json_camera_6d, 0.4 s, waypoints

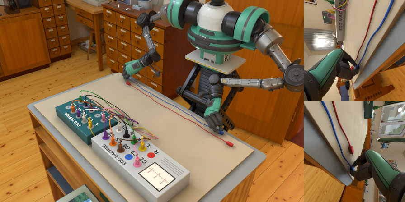R -149 -143 1609, -47 30 83, -75 35 -55, 0, tips 14 35 124, 17 56 125, 7 44 66, -10 40 58, -21 41 52. L 297 127 1207, 45 89 -2, 73 -36 58, 0, tips 14 -36 124, 16 -58 125, 7 -44 67, -10 -40 60, -21 -40 54. Camera 1613, 2 -83 -55
{"right": {"position": [-0.149, -0.143, 1.609], "rotation": [0.460, 0.886, -0.065, -0.755, 0.352, -0.554], "gripper": 0.000, "thumb": [0.014, 0.035, 0.124], "index": [0.017, 0.056, 0.125], "middle": [0.007, 0.044, 0.066], "ring": [-0.010, 0.040, 0.058], "little": [-0.021, 0.041, 0.052]}, "left": {"position": [0.297, 0.127, 1.207], "rotation": [-0.507, 0.275, 0.817, 0.733, -0.360, 0.577], "gripper": 0.000, "thumb": [0.014, -0.036, 0.124], "index": [0.016, -0.058, 0.125], "middle": [0.007, -0.044, 0.067], "ring": [-0.010, -0.040, 0.060], "little": [-0.021, -0.040, 0.054]}}

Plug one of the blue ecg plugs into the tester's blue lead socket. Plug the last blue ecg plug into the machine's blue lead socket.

{"right": {"position": [-0.163, -0.179, 1.559], "rotation": [0.468, 0.864, -0.184, -0.779, 0.306, -0.547], "gripper": 0.000, "thumb": [0.019, 0.063, 0.112], "index": [0.021, 0.028, 0.111], "middle": [0.007, 0.045, 0.063], "ring": [-0.010, 0.041, 0.056], "little": [-0.021, 0.041, 0.051]}, "left": {"position": [0.276, 0.085, 1.163], "rotation": [-0.627, 0.214, 0.749, 0.672, -0.338, 0.659], "gripper": 0.000, "thumb": [0.018, -0.061, 0.113], "index": [0.020, -0.033, 0.113], "middle": [0.007, -0.044, 0.064], "ring": [-0.010, -0.042, 0.057], "little": [-0.021, -0.041, 0.051]}}
